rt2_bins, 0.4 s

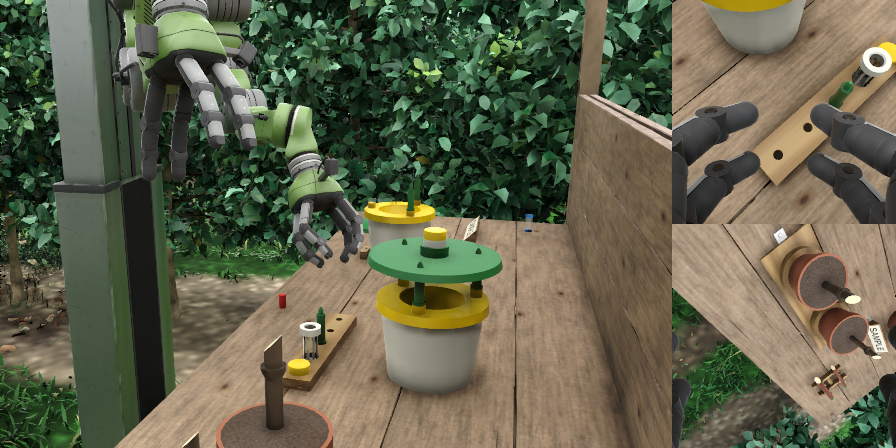R 343 -655 353, 19 -32 -93, 76 -55 34, 126, tips 18 -74 147, 18 74 147, -18 74 147, -18 -74 147. L 430 -281 136, 40 -48 -78, -77 -64 0, 32, tips 18 24 146, 18 -24 146, -18 -24 146, -18 24 146. Base. Camera 610 -1312 453, -17 95 -25, 99 17 0

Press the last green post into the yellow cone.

0 128 128 128 128 128 128 0 128 128 128 128 128 128 128 128 128 128 128 128 117 75 112 128 127 105 191 128 128 128 128 128 128 128 128 128 128 128 128 128 128 128
